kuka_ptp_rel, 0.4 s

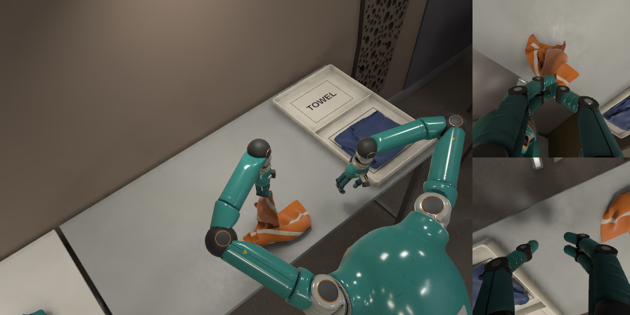R joints 113 89 -77 135 99 -76 -1, 399 -206 906, 10 11 -99, 28 95 13, 40, tips 0 -29 146, 12 28 147, -12 28 147. L joints 129 62 -71 95 -66 100 14, 492 118 1054, -1 -8 -100, 62 -78 6, 0, tips 0 4 144, 12 -2 147, -12 -1 146. Torso joints 385. Base. Camera -257 657 2367, 55 -32 -77, -57 -82 -7

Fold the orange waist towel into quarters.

R: PTP_REL {A1 0.03, A2 -0.05, A3 0.01, A4 0.01, A5 0.01, A6 -0.03, A7 0.07}
R: GRIP(39.7)
L: PTP_REL {A1 -0.72, A2 3.49, A3 0.88, A4 1.73, A5 0.46, A6 -0.09, A7 -0.20}
L: GRIP(0.3)
